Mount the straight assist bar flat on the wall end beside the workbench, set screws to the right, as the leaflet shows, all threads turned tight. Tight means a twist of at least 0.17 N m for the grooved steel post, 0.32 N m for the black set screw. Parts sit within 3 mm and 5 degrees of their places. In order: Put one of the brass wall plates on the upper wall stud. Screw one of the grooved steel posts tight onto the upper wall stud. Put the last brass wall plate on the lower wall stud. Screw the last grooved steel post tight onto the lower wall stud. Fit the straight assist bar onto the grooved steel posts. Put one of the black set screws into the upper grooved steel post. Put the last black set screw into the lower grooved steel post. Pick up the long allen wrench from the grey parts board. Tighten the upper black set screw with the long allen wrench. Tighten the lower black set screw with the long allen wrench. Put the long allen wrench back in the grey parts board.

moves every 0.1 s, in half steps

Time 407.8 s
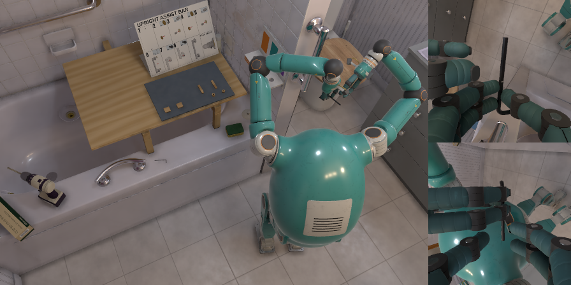C558 R651800508442565451549576543024t500479646i512520647m488520647e737810513 L639806508524595521429532437001t500510645i512492646m488491646e559777521

R491512496502504496500
R482524490503510493500
R479526487503510493500
R482524486e504498495 Li500509496
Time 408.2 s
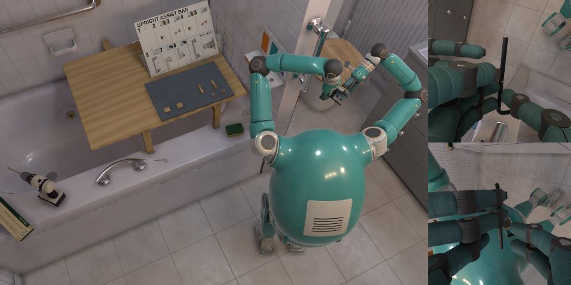C558 R648804506442568455554573542024t500479646i512520647m488520647e738810512 L639806508524595521429532437001t500510645i512492646m488491646e559777521

R484522487e504498495
R485518489e503502497
R490510494e499504502
R497504497e500502500
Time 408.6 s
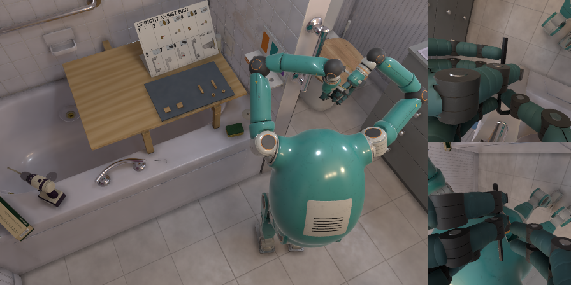C558 R645808504442568455554573542024t500479646i512520647m488520647e738810512 L639806508524595521429532437001t500510645i512492646m488491646e559776521

Re500502500
hold
hold
Rt500506500i500493500m500494500
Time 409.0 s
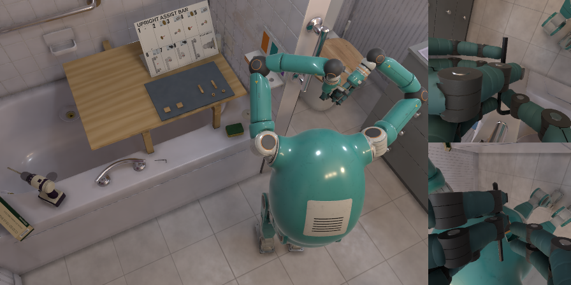C558 R645808503442568455554573542024t500479646i512520647m488520647e738810512 L639806508524595521429532437001t500510645i512492646m488491646e559777521

hold
Rt500506500
Rt500506499i500493499m500494499
Rt500506500i500493500m500494500
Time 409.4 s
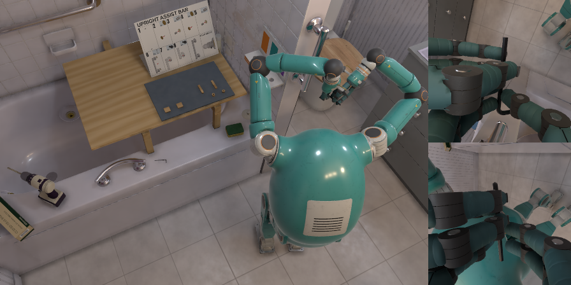C558 R645808503442568455554573542008t500487646i512512647m488513647e738810512 L639806508524595521429532437001t500510645i512492646m488491646e559777521

Rt500506500i500494500
Rt500505500i500494500m500495500
Rt500501500i500499499m500494500
Rt500503498i500496498m500498499
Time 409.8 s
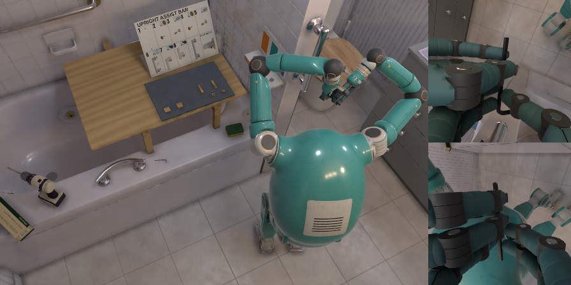C558 R645808503442568455554573542002t500489646i512509647m488509648e738810512 L639806508524595521429532437001t500510645i512493646m488491646e559777521

Rt500508497i500493497m500495498
Rt500512494i500491496m500494496
Rt500512494i500490496m500493496
Rm500492496
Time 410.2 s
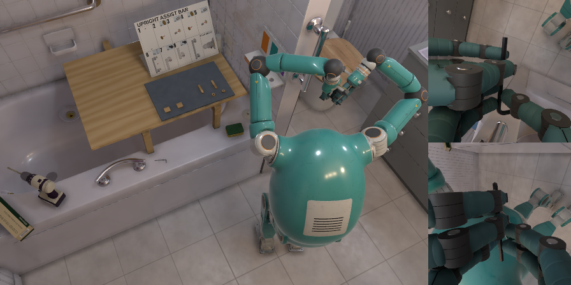C558 R645808503442568455554573542000t500491645i512508647m488509646e738810512 L639806508524595521429532437001t500510645i512492646m488492646e559777521

Rt500511495 Lt500487493i500508497m500508497
hold
hold
Rt500518491i500484493m500486494
Rt500527483i500477488m500478489
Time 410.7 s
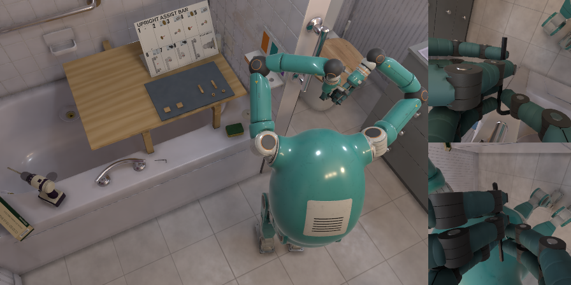C558 R645808503442568455554573542000t500491645i512508647m488509646e738810512 L639806508524595521429532437001t500509645i512492646m488491646e559777521

Rt500529482i500475487m500477488
hold
Rm500477488
hold
Ri500475486 Lt500490496i500507498m500506498
Lt500497498i500502499m500502499
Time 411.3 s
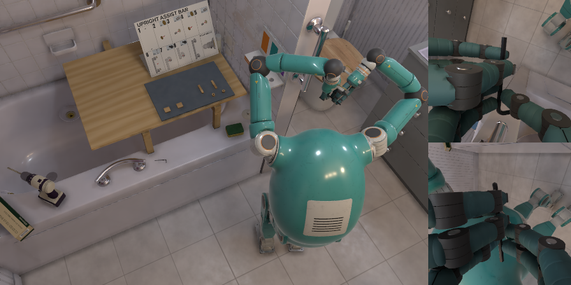C558 R645808503442568455554573542000t500492645i512507647m488508646e738810512 L639806508524595521429532437001t500509645i512492646m488491646e559777521

Lt500501500i500499500m500499500
Lt500502500i500498500m500498500
Lt500503500i500497500m500497500
Lt500504500i500496500m500496500
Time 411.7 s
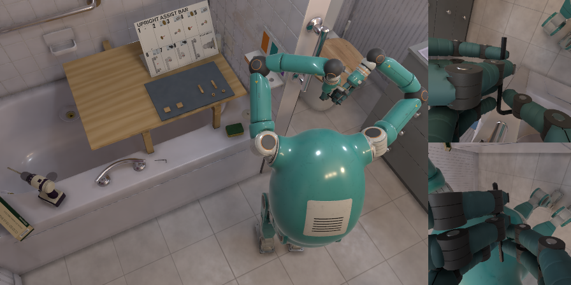C558 R645808503442568455554573542000t500492645i512507647m488508646e738810512 L639806508524595521429532437006t500513645i512489647m488489646e559777521

Lt500508500i500492500m500492500
Li500492500
Li500494500
hold
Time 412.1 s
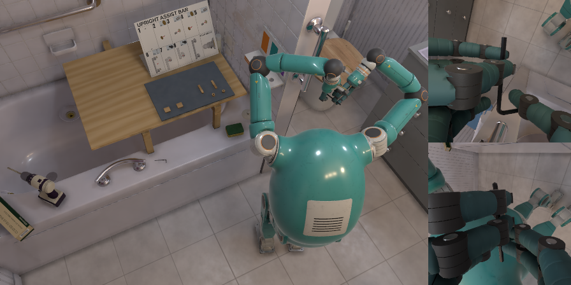C558 R645808503442568455554573542000t500492645i512507647m488508646e738810512 L639806508524595521429532437021t500520645i512481647m488482646e559777521

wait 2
L500498500
L497486497
L493474495
L490468492
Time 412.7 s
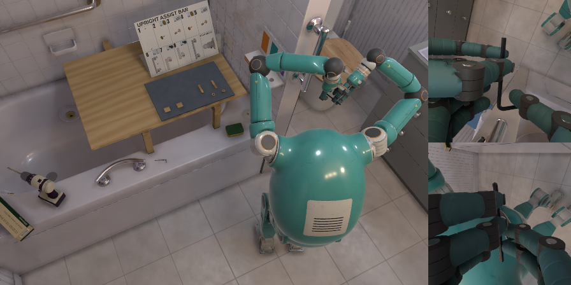C558 R645808503442568455554573542000t500492645i512507647m488508646e738810512 L638804508524595521429532437022t500520645i512481647m488481646e559775521

L490466492
L492470492
L495478496
L499488497
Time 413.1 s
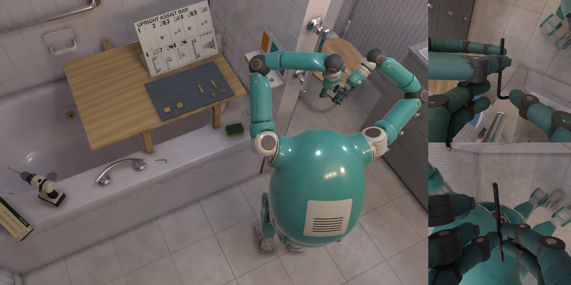C558 R645808503442568455554573542000t500492645i512507647m488508646e738810512 L636798506524595521429532437022t500520645i512481647m488481646e558772519

hold
L500500500
hold
R503500503 L496498498
R515498511 L483490495
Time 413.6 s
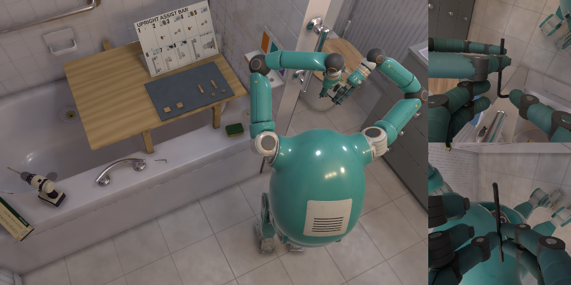C558 R646808504442568455554573542000t500492645i512507647m488508646e738810512 L636797506524595521429532437022t500520645i512481647m488481646e558772519

R529492519503500503500 L468480493502502494500e463492491
R538476533512498514500 L457468504506506476500
R538454549522494525500 L453460519511510459500
R521424563535492541500 L466454544522514442500
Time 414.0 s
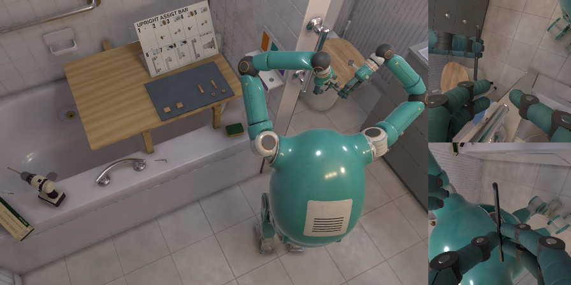C558 R652804509438566459548574547000t500492645i512507647m488508646e742811508 L629791506535591523431542441022t500520645i512481647m488481646e544775518

R502402572547490554500 L483452560532514433500
R485396583552490561500e471514533 L484466543542508442500
R475400589550490562500e457516545 L481482520545500456500
R475404589542490561500 L484492517542498468500
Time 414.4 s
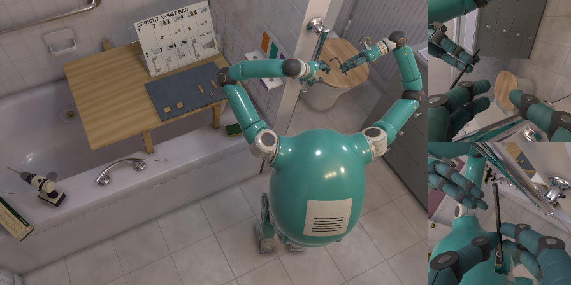C558 R651784527416548474515566574000t500492645i512507647m488508646e735814515 L625782516571559539454580462022t500520645i512481647m488481646e523790516

R478410588536488559500 L488496530533500477500
R486422581527488555500 L494500534518500488500
R487436566521488548500 L500502530506500496500
R476456542514492534500 L504500517
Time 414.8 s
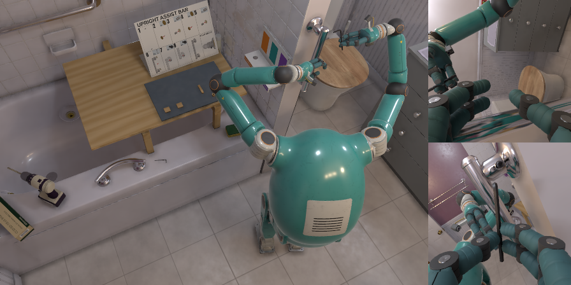C558 R646763546405513473481544588000t500492645i512507647m488508646e721817526 L624781523578539549467592479022t500520645i512481647m488481646e517797515

R461474521509496521500
R459486505504498510500 L500500500
R468496499
R482500497
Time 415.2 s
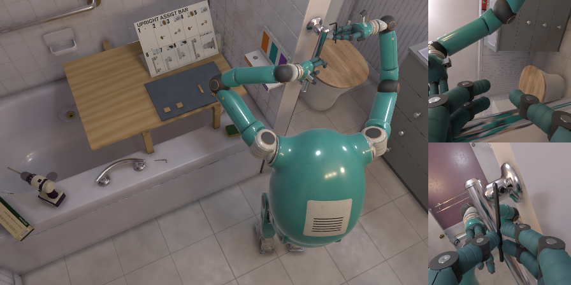C558 R639759549404504471475538589000t500492645i512507647m488508646e714818529 L624781524578539549467592479022t500520645i512481647m488481646e517798515

hold
hold
hold
L499500502
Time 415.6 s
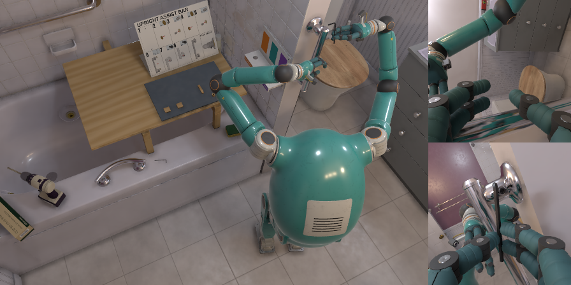C558 R638759549404504471475538589000t500492645i512507647m488508646e714818529 L624781524578539549467592479022t500520645i512481647m488481646e517798515

L498500506
L496500509
L495500511
L495500511
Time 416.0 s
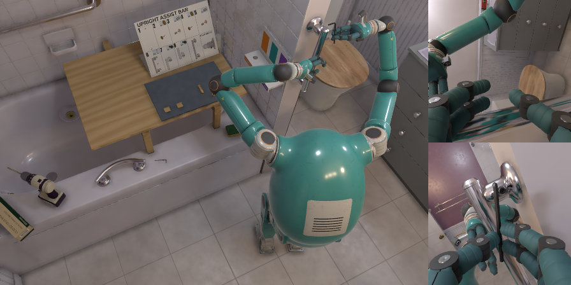C558 R638759549404504471475538589000t500492645i512507647m488508646e714818529 L623781526578539549467592479022t500520645i512481647m488481646e517798515

L495500511
L495500511
L496500509
L496500509
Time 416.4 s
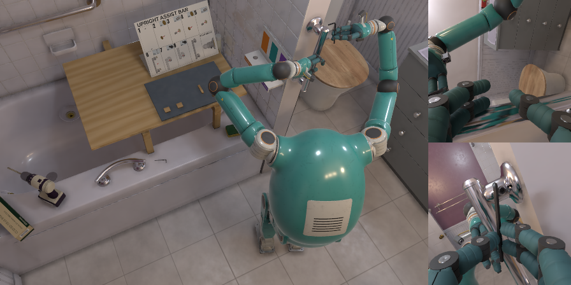C558 R638759549404505471475538589000t500492645i512507647m488508646e714818529 L622781528578539549467592479022t500520645i512481647m488481646e516800514

L495500511
L495500513
L499500502500500500500
Lm500499501
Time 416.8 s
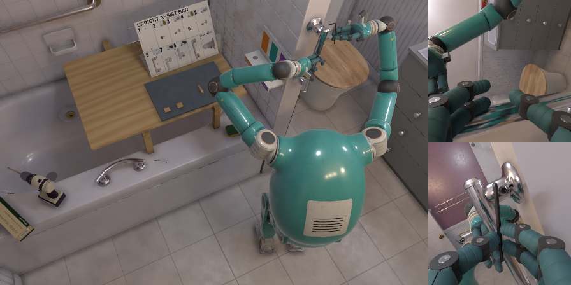C558 R638759548404504471475538589000t500492645i512507647m488508646e714818529 L622781528578539548467592480021t500520645i512481647m488482646e516800514

Lm500498501
hold
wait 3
L498500504498498499500
L496500509498496499500
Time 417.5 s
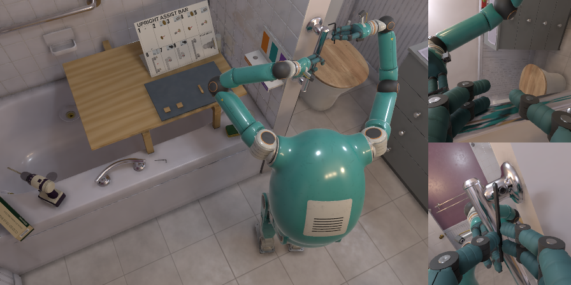C558 R638759548404504471475538589000t500492645i512507647m488508646e714818529 L622781528578539549467592479022t500520645i512481647m488481647e516800514

L495500513
L491500516m500498500
L499502502500500500500
L499502502498498499500
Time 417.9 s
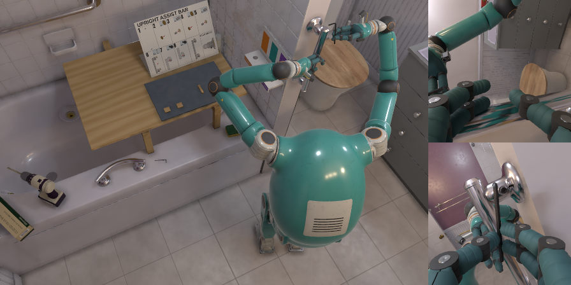C558 R638759548404504471475538589000t500492645i512507647m488508646e714818529 L622781528578539549467592480022t500520645i512481647m488481647e516800514

hold
hold
hold
hold
R493508506500498500500
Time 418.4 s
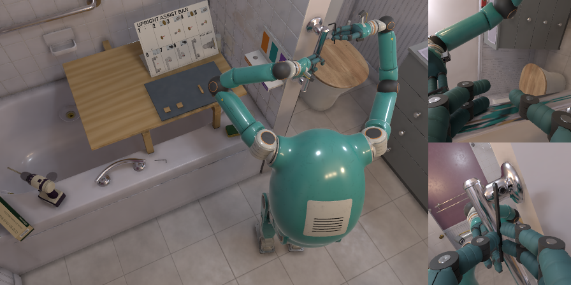C558 R638759548404504471475538589000t500492645i512507647m488508646e714818529 L622781528578539549467592479022t500520645i512481647m488481647e516800514

R485514509499496502500
R483516510497494501500
R485514509
R493508506500498500500
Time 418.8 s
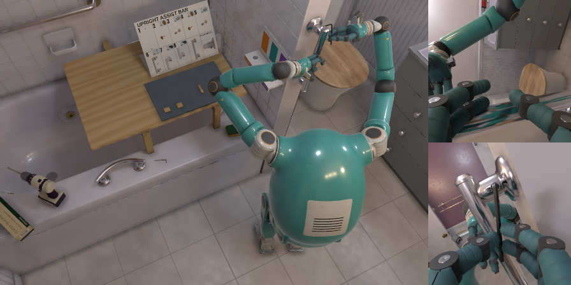C558 R635762550405504468472539588000t500492645i512507647m488508646e711820531 L622781528578539549467592479022t500520645i512481647m488481647e516800514

hold
Rt500527483i500474485
Lm500499500
R497502501
R496502500
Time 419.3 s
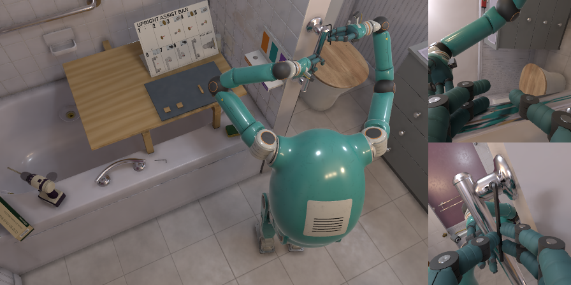C558 R634763550405504468472539588000t500492645i512507647m488508646e711820531 L622781528578539549467592479022t500520645i512481647m488481646e516800514

R491504501
R487504499501500498500
R488502497
Lm500500501
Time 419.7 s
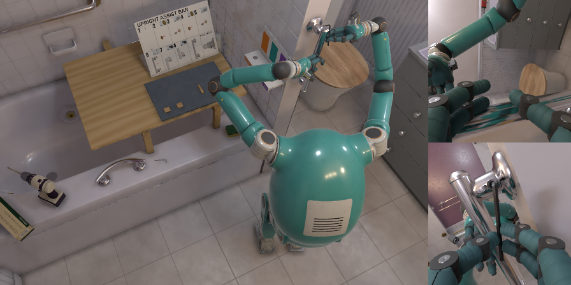C558 R633763550405504468472539588000t500492645i512507646m488508646e710820531 L622781528578539549467592479022t500520645i512481647m488481646e516800514

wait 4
R497502501
hold
Lm500500499
hold
hold
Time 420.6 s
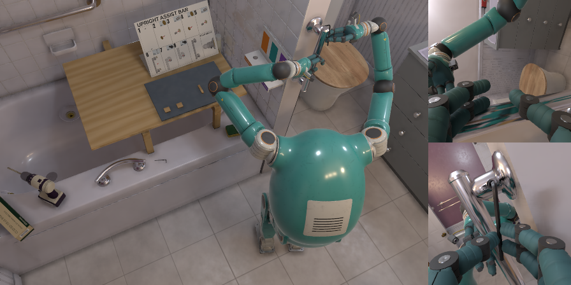C558 R632763550405504468472539588000t500492645i512507646m488508646e710820531 L622781528578539549467592479022t500520645i512481647m488481646e516800514

R504500502 Lm500499500
R507498503
hold
R498500499
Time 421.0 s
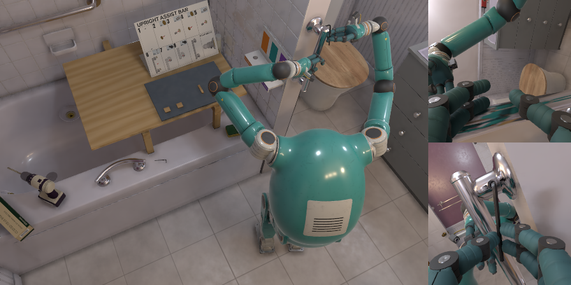C558 R633763550405504468472539588000t500492645i512507646m488508646e711820531 L622781528578539549467592479022t500520645i512481647m488481646e516800514

R497500497496500498500
R498498495491500496500
R501496492482500492500
R503494488474500489500
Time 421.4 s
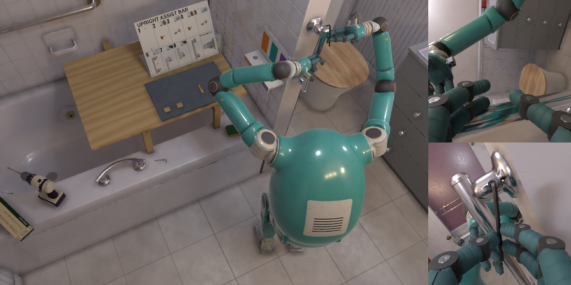C558 R633762548406505467474548584000t500492645i512507646m488508646e712819530 L622781528578539549467592479022t500520645i512481647m488481646e516800514

R504492486470500488500
R504490486471500486500
R505490489471500486500
R504490491470500488500
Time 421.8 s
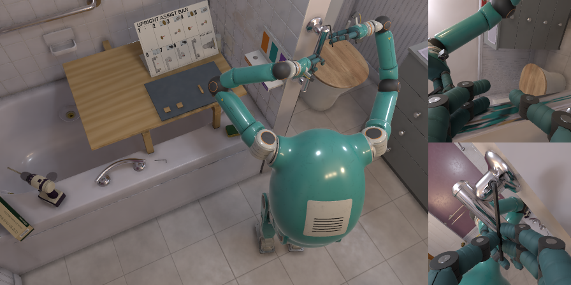C558 R635760545406507466480568571000t500492645i512507646m488508646e714816529 L622781528578539549467592479022t500520645i512481647m488481646e516800514

R504488491470500488500
R505486489470500488500i500475486m500476487 Lm500499501
R504486491470500488500
R501488492471500486500
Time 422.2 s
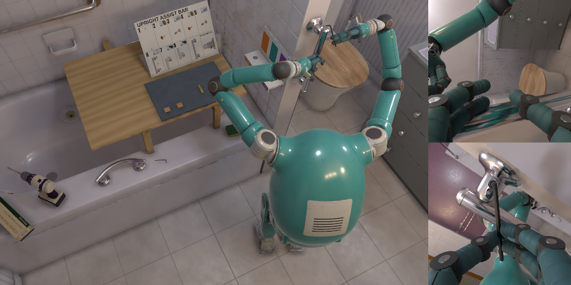C558 R635758543407508465486582556000t500492645i512507646m488508646e716813528 L622781528578539549467592479022t500520645i512481647m488481647e516800514

R502486494471500486500
R502484494470500488500
R502484494470500488500
R502486494470500488500
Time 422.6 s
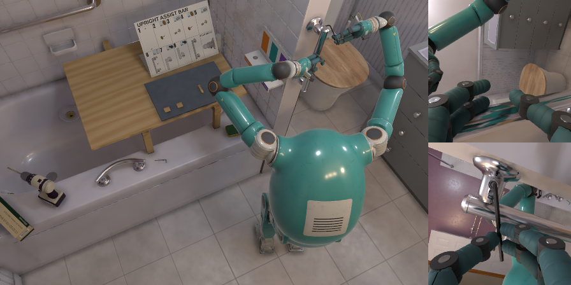C558 R636754541408509463496594534000t500492645i512507646m488508646e717808527 L622781528578539549467592479022t500520645i512481647m488481647e516800514

R502484496470500488500
R502482496470500488500
R501484498472500488500 Lm500500499
R499486502476500490500
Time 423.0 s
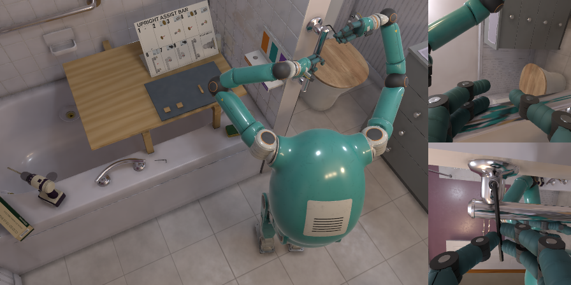C558 R636751541408509461504599516000t500492645i512507646m488508646e717804527 L622781528578539549467592479022t500520645i512481647m488481647e516800514

R499492502485500494500
R499498502494500498500
hold
hold
R498482504469500487500
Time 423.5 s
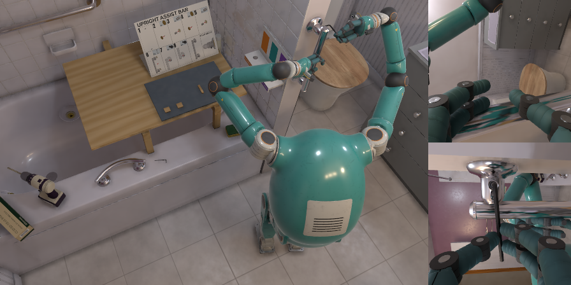C558 R637750541409510460507599509000t500492645i512507646m488508646e716803527 L622781528578539549467592479022t500520645i512481647m488481646e516800514

R498464506437500474500
R494460508427500467500 Lm500500501
R492460514425500466500
R489464521425500466500
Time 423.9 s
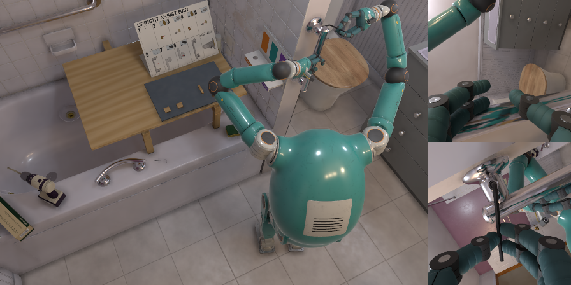C558 R636743542411509456525591467000t500492645i512507646m488508646e712793526 L622781528578539549467592479022t500520645i512481647m488481647e516800514

R489468526426500469500
R489474526435500473500
R488482523448500478500
R492490514469500487500
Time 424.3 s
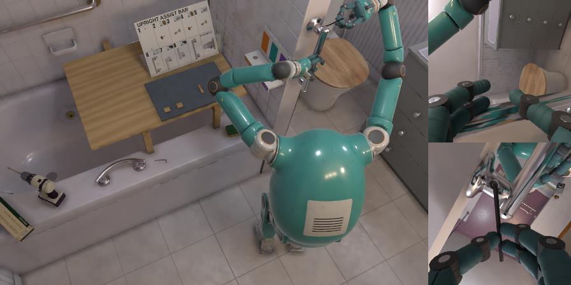C558 R634736547412504452543552426000t500492645i512507646m488508646e705786527 L622781528578539549467592479022t500520645i512481647m488481647e516800514

hold
hold
hold
R503500503 Lm500500499
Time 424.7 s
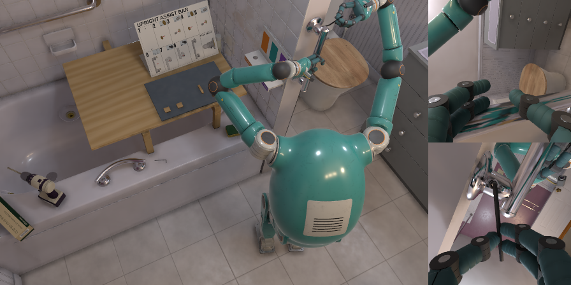C558 R633736548412504452544548424000t500492645i512507646m488508646e704786527 L622781528578539549467592479022t500520645i512481647m488481647e516800514

R507500505
R510500506
R513500505
R511500505
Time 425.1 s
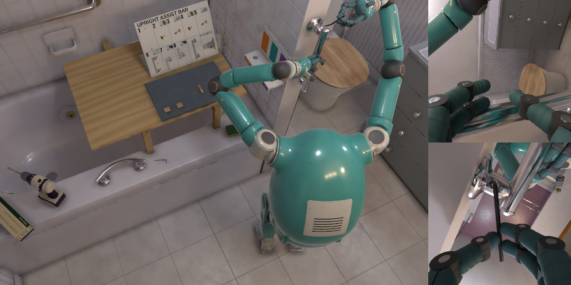C558 R635736548412504452544548424000t500492645i512507647m488508646e704785527 L622781528578539549467592479022t500520645i512481647m488481646e516800514

Lm500499500
hold
hold
R506518485546500519500 Lm500499501
R513538469592500539500
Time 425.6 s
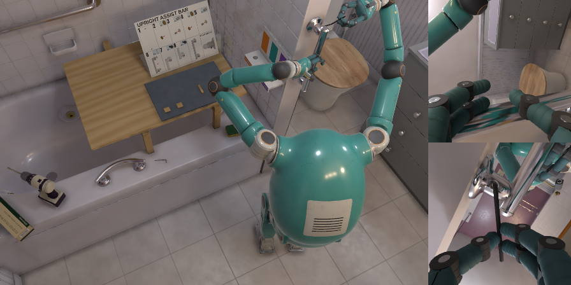C558 R636737547412505452541560431000t500492645i512507647m488508646e706787527 L622781528578539549467592479022t500520645i512481647m488481646e516800514

R516550468608502548500e561554495
R510556476608500548500
R504560491610500548500
R498562504610500548500
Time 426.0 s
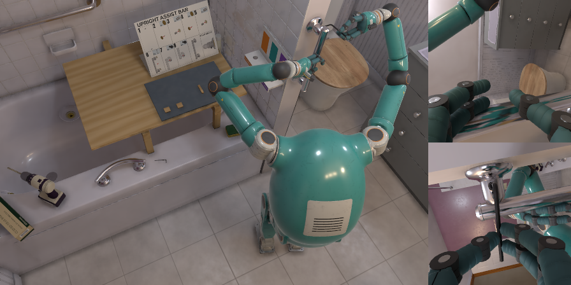C558 R639749542409509460510599500000t500492645i512507647m488508646e717800526 L622781528578539549467592479022t500520645i512481647m488481647e516800514

R494560515611500546500
R489554526611500546500
R483546536610498548500
R479538541602498545500
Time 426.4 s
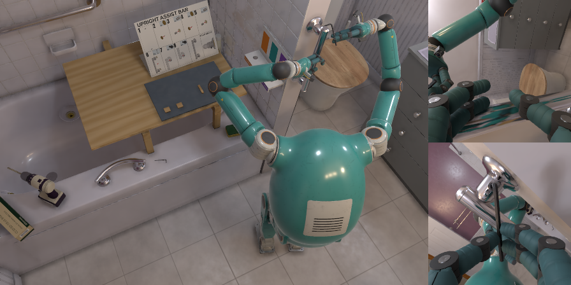C558 R637760547406506466479565573000t500492645i512507647m488508646e715816529 L622781528578539549467592479022t500520645i512481647m488481647e516800514

R486522529565500527500
R495506511524500510500
hold
L498500504498498499500
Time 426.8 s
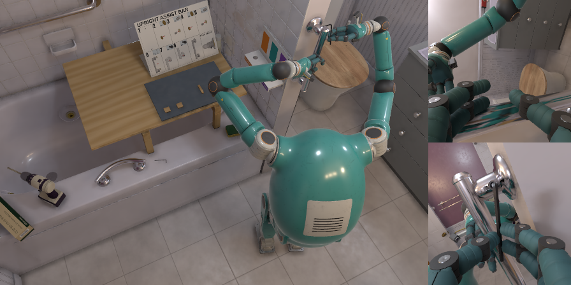C558 R635763550405504468472538588000t500492645i512507647m488508646e711820531 L622781528578539549467592479022t500520645i512481647m488481647e516800514

hold
hold
R494502498
R491502496501498498500 Lm500500499
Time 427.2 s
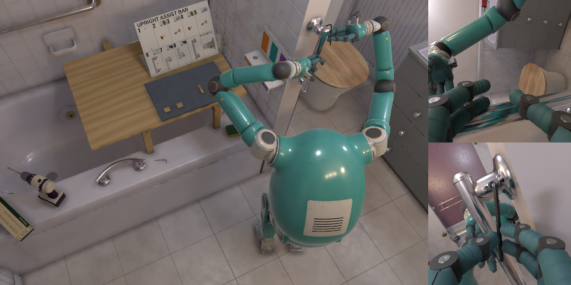C558 R634763550405504468472539588000t500492645i512507647m488508646e711820531 L622781528578539550467592479022t500520645i512481647m488481647e516800514

R492502499
R494500500
R494500498496500498500 Lm500499500
R498498495493500497500
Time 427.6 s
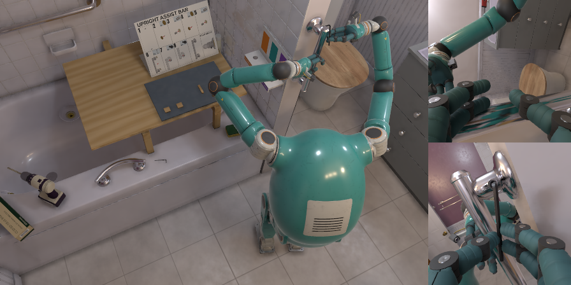C558 R633763549406505467471540587000t500492645i512507647m488508646e710819531 L622781528578539549467592479022t500520645i512481647m488482646e516800514

R499498493489500495500
R500498494487500495500 Lm500499501
R500496496488500493500
R500496496490500494500
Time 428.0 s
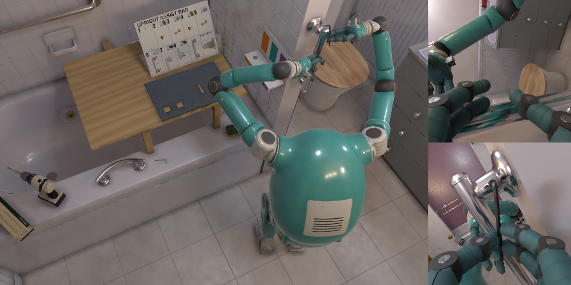C558 R633762548406506466473548584000t500492645i512507647m488508646e711818531 L622781528578539549467592479022t500520645i512481647m488481647e516800514

R501498498493500497500
Lm500499500
hold
hold
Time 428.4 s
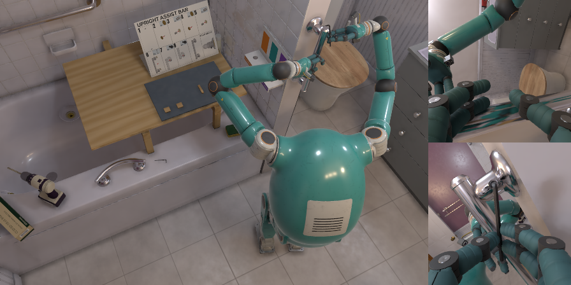C558 R633762548406506466474551582000t500492645i512507647m488508646e712818530 L622781528578539549467592479022t500520645i512481647m488481647e516800514

R506486485462500482500
R512472470423500466500t500527484m500476486
R513460469409500459500
R507456477406500461500
